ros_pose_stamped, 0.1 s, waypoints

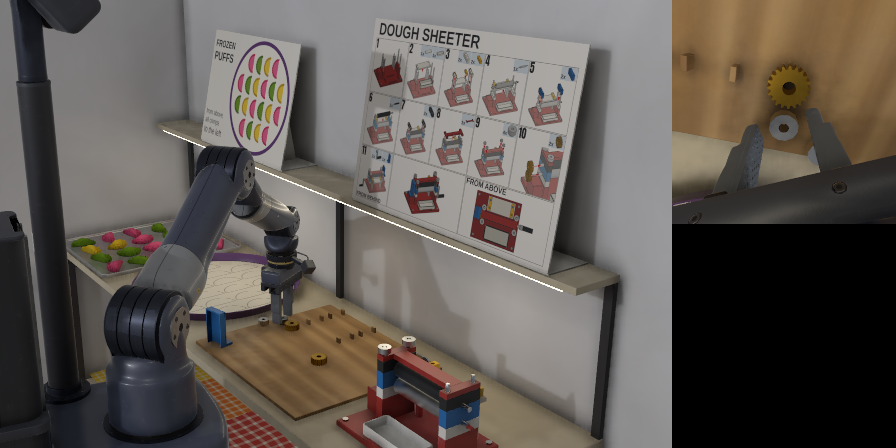R 466 455 832, 0 0 -100, -77 -64 0, 41. Base. Camera -227 -1352 1669, 40 87 -31, 91 -42 0
pose: {position: {x: 0.4664, y: 0.4553, z: 0.8324}, orientation: {x: 0.906, y: -0.423, z: -0.001, w: 0.002}}
gripper: {position: 0.0407}
base: {forward: 0.0000, left: 0.0000, turn_left: 0.000}

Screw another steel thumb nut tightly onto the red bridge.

pose: {position: {x: 0.4658, y: 0.4557, z: 0.8254}, orientation: {x: 0.907, y: -0.420, z: -0.001, w: 0.001}}
base: {forward: 0.0005, left: 0.0006, turn_left: 0.000}
